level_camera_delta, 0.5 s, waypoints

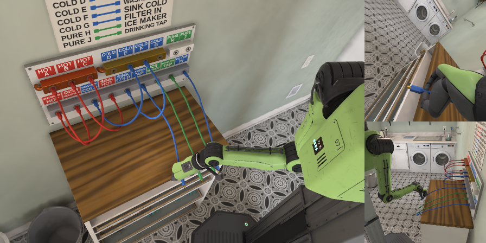R 128 1036 491, -2 96 30, -92 10 -38, 0, tips 18 37 106, 19 53 108, 6 44 66, -10 41 58. Base. Camera 1904, 10 80 59, 99 -13 0

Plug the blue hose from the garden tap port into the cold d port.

R500491500499502498500t504524483i506477481m500501497r500501498 B500500500
